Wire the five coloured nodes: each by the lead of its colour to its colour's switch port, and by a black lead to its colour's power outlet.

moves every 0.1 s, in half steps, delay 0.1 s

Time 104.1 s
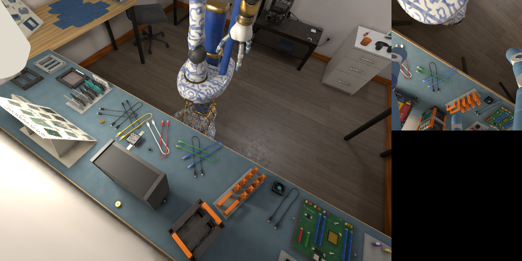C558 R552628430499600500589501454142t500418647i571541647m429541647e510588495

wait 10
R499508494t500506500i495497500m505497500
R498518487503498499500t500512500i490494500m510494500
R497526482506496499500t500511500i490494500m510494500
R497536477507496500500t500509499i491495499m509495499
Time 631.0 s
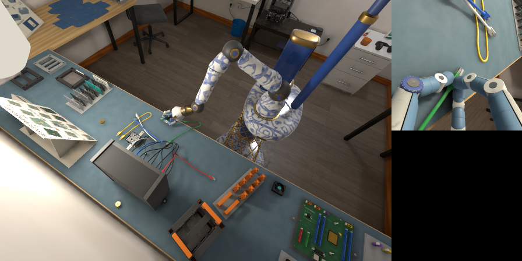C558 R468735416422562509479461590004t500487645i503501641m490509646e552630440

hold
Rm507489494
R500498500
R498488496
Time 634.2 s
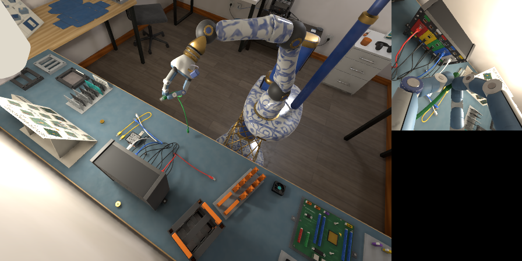C558 R484625364448563443415461535003t500487645i501501640m488507646e597593413

R543474411498486499500t500507497i502501502m507490495
R541482410500486500500
R540488407500488500500
R537494405500490500500i500500499
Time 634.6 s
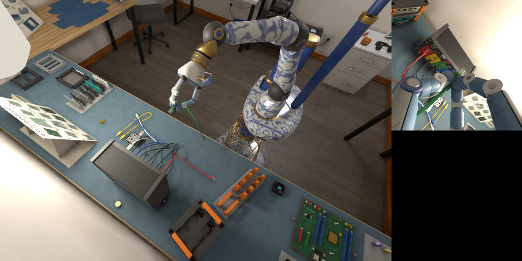C558 R493620345454563437412461526005t500486646i502501641m488507646e598593409

R537498405500492500500
R534500406500492500500
R530504408498494499500t500505498i504502503m504493497
R527504413498496499500
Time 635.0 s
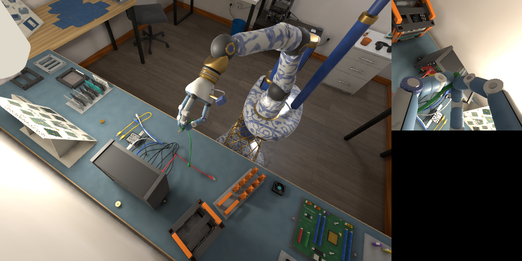C558 R500620325458563435410461521005t500486646i502501640m488507646e596595403

R523506420
R519506430500498500500i501501501
R516508439t500507497i499500500m506492496
R512506453t500508496i497498498m507490495
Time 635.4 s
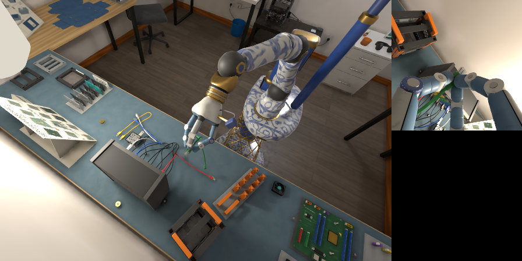C558 R505621309459563434410462519006t500486646i504502642m488507646e594597396

R510504464
R506502471t500505497i503501501m504493497
R505502473499498502500t500505498i504503502
R504502482i503502502
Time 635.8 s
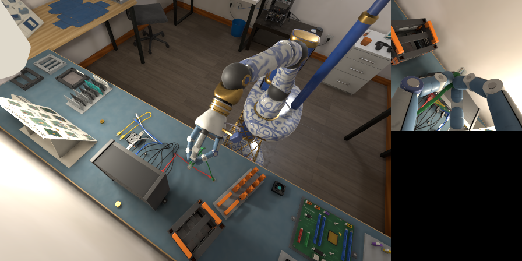C558 R506622301459563434410462519006t500486646i504502641m488507646e593599392

Ri501501501
Rt500507497i499499500m506492496
Rt500508496i497498498m507491495
Rt500506497i500499500m505492496
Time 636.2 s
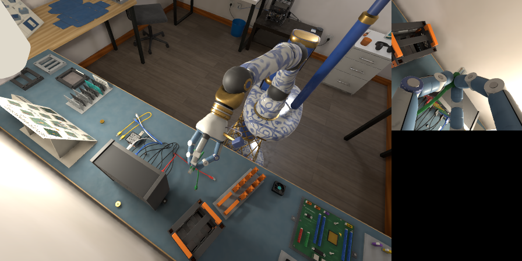C558 R507622300459563434410461519006t500486646i504502642m488507646e593599392

Ri503502501m504493497
Rt500505498i503502502
hold
Ri500501501
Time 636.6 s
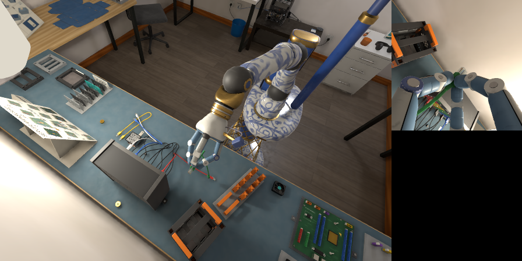C558 R507622300459563434410461519007t500486646i504502642m488507646e593599392

Rt500506497i499500500m505492496
Rt500507497m506492496
Rt500507496i498499499m507492495
Rt500506497i501500500m505493496
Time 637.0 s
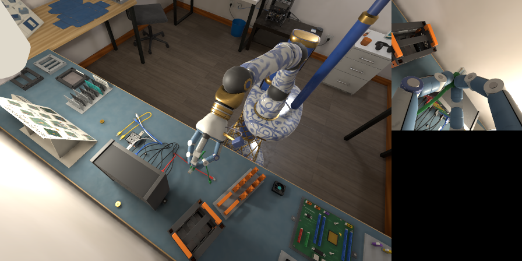C558 R507622300459563434410461519006t500486646i504502642m488507646e593599392

Ri503501501m504494497
Rt500505498
Ri502502501
Rt500506497i500501500m505492496
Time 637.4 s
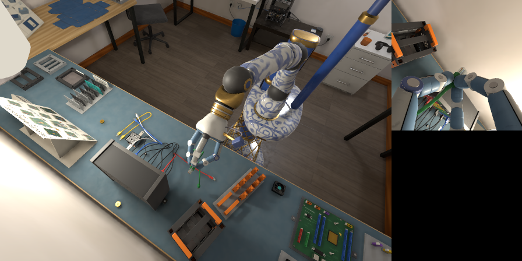C558 R507622300459563434410461519006t500486646i504502642m488508646e593599392

Ri499500500m506492496
Rt500507496i497499499m507491495
Ri497498499m508491495
Rt500506498i501500501m506493497
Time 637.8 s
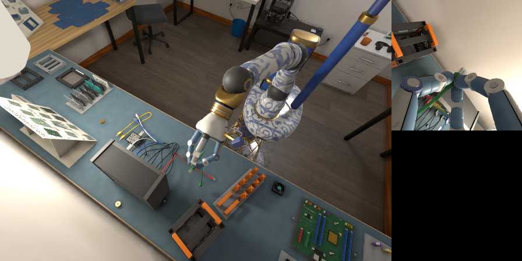C558 R507622300459563434410461519005t500486645i503502641m488507646e593599392

Rt500505498i502501501m505493497
Rt500506498
Rt500505498i502502501m504494497
Ri501501501m505493497
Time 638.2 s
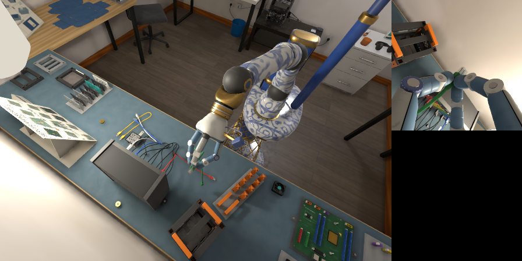C558 R507622300459563434410461519006t500486646i504502642m488508647e593599392

Rt500506497i499500500m506492496
Rt500507496i499499499m507492495
Rt500508496i498498498m508491494
Rt500506497i501500500m506493496
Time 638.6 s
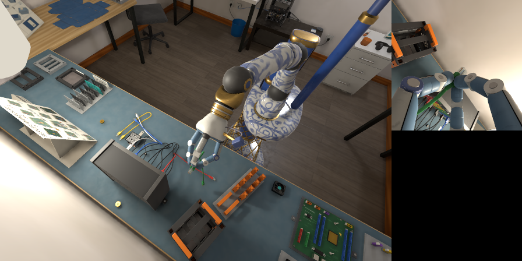C558 R507622300459563434410461519005t500486646i503502641m488508646e593599392

Rt500505498i502502502m504493497
Ri503502502m503494497
hold
Rt500506497i501500500m505492496
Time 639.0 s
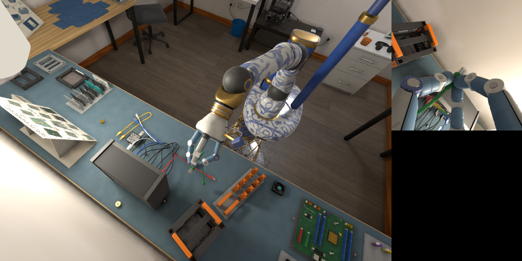C558 R507622300459563434410461519006t500486646i504502642m488508646e593599392

Ri499499500m506492496
Rt500507497i498498499m508491495
hold
Rt500508497i498499499
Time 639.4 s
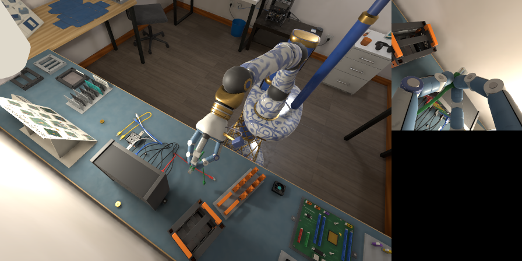C558 R507622300459563434410461519005t500486646i503502641m488508646e593599392

hold
hold
hold
hold
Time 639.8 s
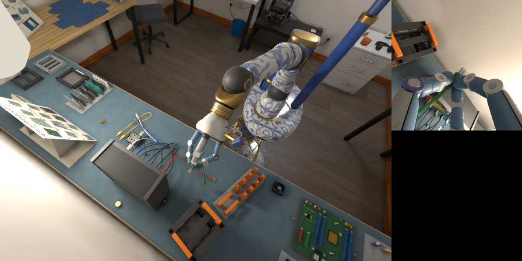C558 R507622300459563434410461519005t500487646i502501641m488508646e593599392

R500510496507500497500
R499524490511500493500
R498544485518502490500
R498562485522502488500
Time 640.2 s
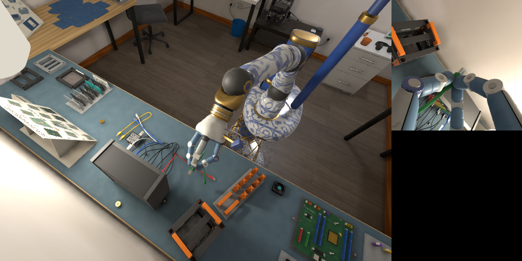C558 R507626298461568437409463517005t500487646i502501641m488508646e591603387

R498578487521502489500
R499584490513500494500
R498578499507500497500i500500499m507491496
R499564506
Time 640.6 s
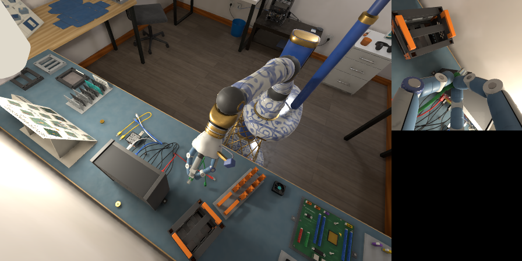C558 R506643296465577447407467514005t500487646i502501641m488508646e588606383

R495550516t500508496m508490495
R489542526t500504498i504502503m504494497
R475536545
R460534562
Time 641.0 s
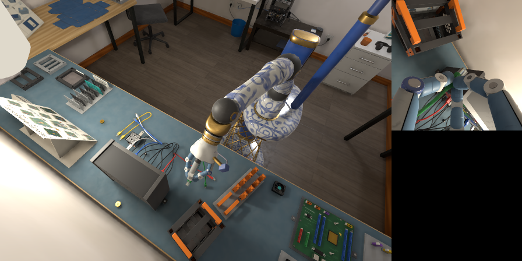C558 R505652299465577447406467513005t500487646i503502641m488508647e589605385

R445532581t500505497i500501500m505493496
R433530595t500506497i498499499m507492495
R420532601t500508496i497498498m509491494
R413538599
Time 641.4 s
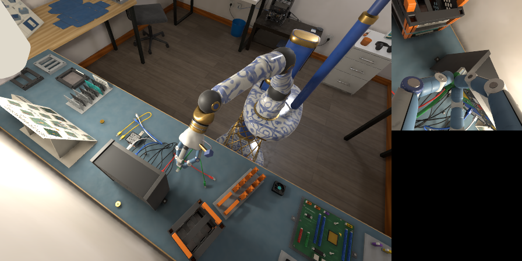C558 R493660318466577447406468513006t500486646i503502642m488508646e582605394

R411548591t500507497i500500501m507492496
R414556579t500508496i499500500m508491495
R425562562
R441564546
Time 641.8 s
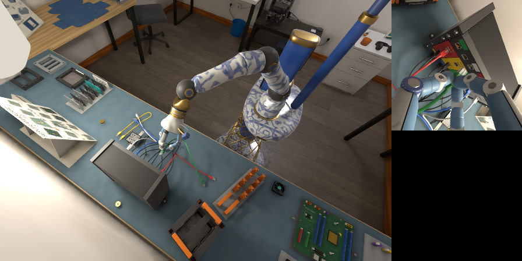C558 R475671336466578447406468513005t500486646i503502642m488508647e569612399

R455560531
R463556518
R467554503
R472550492
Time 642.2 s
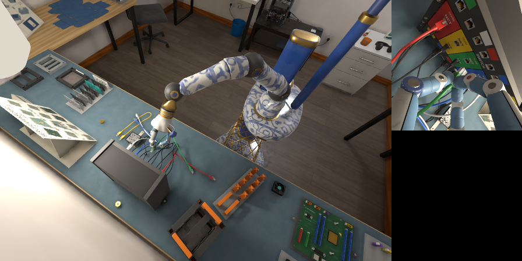C558 R466682341466578447406468513005t500487646i502502641m488508647e562618400

R472544481
R475538473500502500500
R481530474
R488520481m508490494
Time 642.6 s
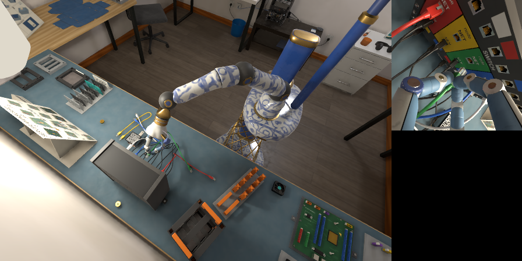C558 R459692337466578447406468513005t500487646i502502641m488508647e555630397

R495508490
R498502496
R498500499499500502500
R500500500
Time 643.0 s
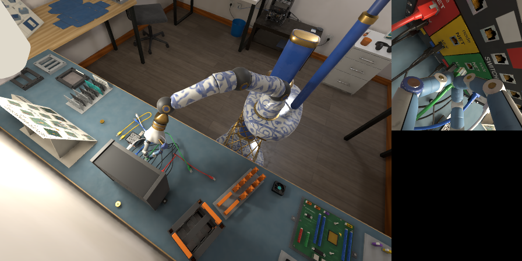C558 R458694335466578447406468514005t500487646i502502641m488508646e555632396

hold
hold
hold
hold
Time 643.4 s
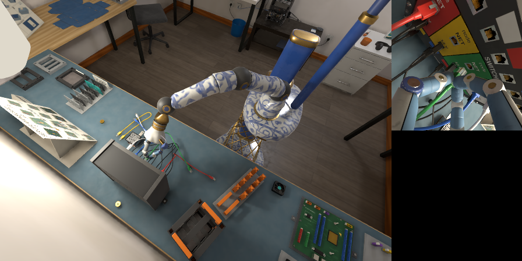C558 R458694335465577447406468514005t500487646i502502641m488508646e555631396

hold
R495500497498502503500
R490502494495502504500
R491502492496502502500
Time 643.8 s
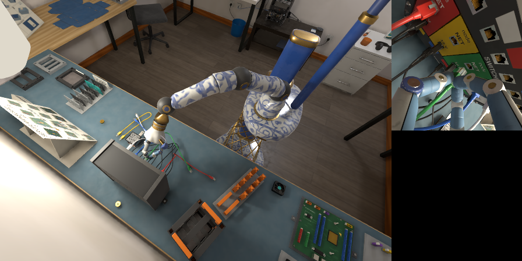C558 R457694335464576446407466515005t500487646i502502641m488508646e554632396

R494500494
R498498496499500502500
hold
Rm507489494
